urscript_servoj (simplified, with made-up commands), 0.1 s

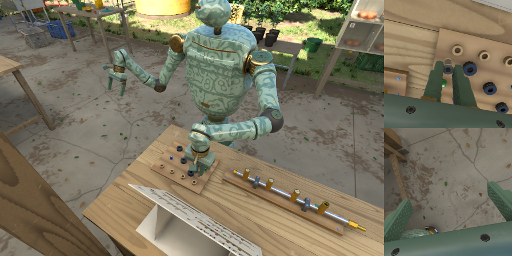R joints 23 19 44 118 132 165 77, 409 -502 143, 48 0 -88, 0 -100 0, 110. L joints 76 37 -68 81 110 -116 85, 562 247 109, 1 0 -100, 11 -99 0, 15. Torso joints 312. Base. Camera 967 521 791, -59 -45 -67, -60 80 0
right: servoj([0.3967, 0.3325, 0.7667, 2.0642, 2.3051, 2.8737, 1.3366])
right: rq_move(0)
left: servoj([1.3224, 0.6494, -1.1791, 1.4140, 1.9185, -2.0322, 1.4816])
left: rq_move(220)
set_torso([0.312])
set_base([0.000, 0.000, 0.0000])

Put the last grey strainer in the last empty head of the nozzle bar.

left: servoj([1.3690, 0.7755, -1.1711, 1.4986, 2.0331, -2.0999, 1.4891])
left: rq_move(227)
set_base([0.000, 0.000, -0.0002])
